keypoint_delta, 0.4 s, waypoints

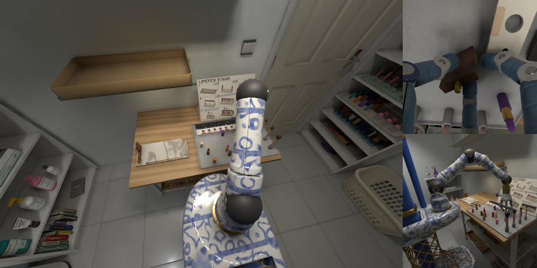R 276 716 586, 0 100 1, 20 -1 98, 27, tips 0 -22 146, 19 11 146, -18 10 146. Base. Head -11 54. Camera 771, 0 80 59, 100 0 0

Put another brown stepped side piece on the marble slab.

R500500500503499514497500486t500507500i493496500m507497500 B500500500 E500500
